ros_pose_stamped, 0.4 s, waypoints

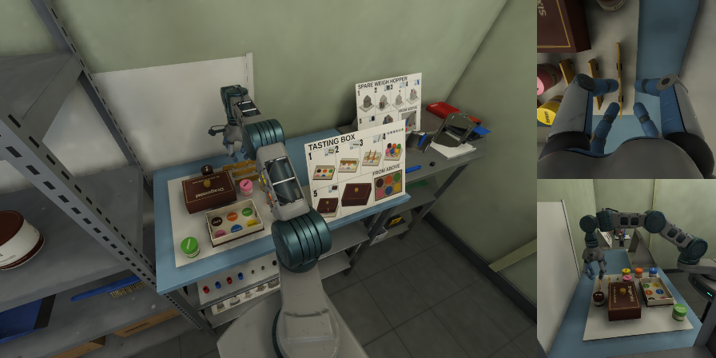R 738 -114 75, 0 0 -100, 62 -78 0, 42, tips 0 -31 158, 31 0 158, 0 31 158, -31 0 158. Base. Camera 28 125 671, 62 -33 -71, -47 -88 1
pose: {position: {x: 0.7382, y: -0.1138, z: 0.0746}, orientation: {x: 0.945, y: 0.328, z: -0.001, w: 0.002}}
gripper: {position: 0.0425}
thumb: {thumb_x: 0.0000, thumb_y: -0.0308, thumb_z: 0.1578}
index: {index_x: 0.0308, index_y: 0.0000, index_z: 0.1576}
middle: {middle_x: 0.0000, middle_y: 0.0307, middle_z: 0.1576}
ring: {ring_x: -0.0307, ring_y: 0.0000, ring_z: 0.1576}
base: {forward: 0.0000, left: 0.0000, turn_left: 0.000}

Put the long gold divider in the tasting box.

pose: {position: {x: 0.7318, y: -0.1123, z: 0.0742}, orientation: {x: 0.944, y: 0.329, z: -0.001, w: 0.001}}
gripper: {position: 0.0419}
index: {index_x: 0.0310, index_y: 0.0000, index_z: 0.1573}
middle: {middle_x: 0.0000, middle_y: 0.0308, middle_z: 0.1573}
ring: {ring_x: -0.0310, ring_y: 0.0000, ring_z: 0.1573}
base: {forward: -0.0001, left: 0.0000, turn_left: 0.001}
